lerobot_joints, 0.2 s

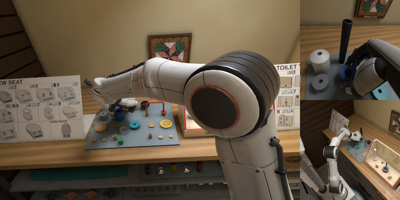R joints -44 19 96 -62 55 102, 626 394 53, 23 32 -92, 80 -60 -1, 47, tips 21 31 176, 34 98 178, 9 100 178, -14 58 84, -30 58 76. Torso joints 357. Base. Camera -14 215 531, 84 1 -54, -2 -100 -5
{"j1.pos": -44.1, "j2.pos": 18.7, "j3.pos": 96.0, "j4.pos": -61.8, "j5.pos": 55.3, "j6.pos": 101.6, "grip.pos": 34, "thumb_x.pos": 21.1, "thumb_y.pos": 30.8, "thumb_z.pos": 176.4, "index_x.pos": 33.9, "index_y.pos": 97.7, "index_z.pos": 178.1, "middle_x.pos": 8.8, "middle_y.pos": 99.8, "middle_z.pos": 177.9, "ring_x.pos": -13.8, "ring_y.pos": 57.7, "ring_z.pos": 83.6, "little_x.pos": -30.4, "little_y.pos": 57.9, "little_z.pos": 75.6, "t1.pos": 356.9, "forward.pos": 0.0, "left.pos": 0.0, "turn_left.pos": 0.0}

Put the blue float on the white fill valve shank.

{"j1.pos": -43.9, "j2.pos": 17.7, "j3.pos": 95.6, "j4.pos": -61.2, "j5.pos": 56.2, "j6.pos": 99.9, "grip.pos": 23, "thumb_x.pos": 22.3, "thumb_y.pos": 45.7, "thumb_z.pos": 173.7, "index_x.pos": 32.7, "index_y.pos": 88.6, "index_z.pos": 176.1, "middle_x.pos": 8.7, "middle_y.pos": 92.8, "middle_z.pos": 175.8, "ring_x.pos": -13.8, "ring_y.pos": 58.6, "ring_z.pos": 80.3, "little_x.pos": -30.3, "little_y.pos": 58.7, "little_z.pos": 73.2, "t1.pos": 357.0, "forward.pos": 0.1, "left.pos": 0.1, "turn_left.pos": 0.0}
